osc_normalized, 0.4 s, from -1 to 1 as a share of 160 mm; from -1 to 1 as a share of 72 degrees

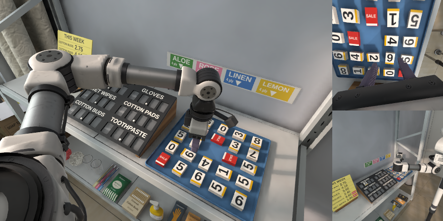R 674 -48 94, 3 1 -100, -97 -25 -3, 54. Base. Camera 277 -149 567, 66 36 -66, 50 -87 2

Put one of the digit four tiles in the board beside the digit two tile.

[-0.047, -0.255, -0.254, 0.004, 0.019, -0.195, 0.02, 0.000, 0.000, 0.000]
